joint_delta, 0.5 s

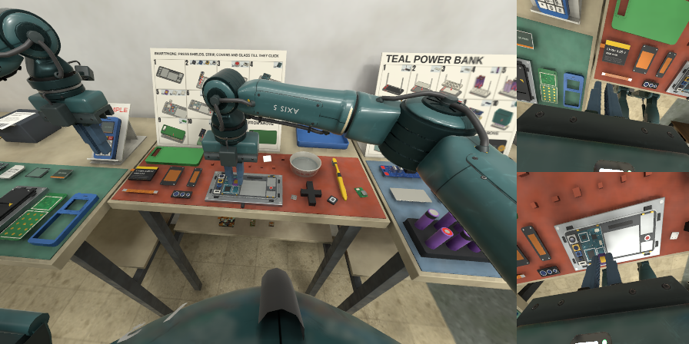R joints 93 -2 -87 76 -88 94 -102, 439 89 54, 0 0 -100, 0 -100 0, 12. L joints 104 69 -88 97 -83 105 -151, 437 387 131, -1 0 -100, 0 -100 0, 8. Torso joints 305. Base. Camera 112 7 386, 73 6 -68, 8 -100 0

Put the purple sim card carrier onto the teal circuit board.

R483498487502487482503498 L500500500500500500500501 B500500500
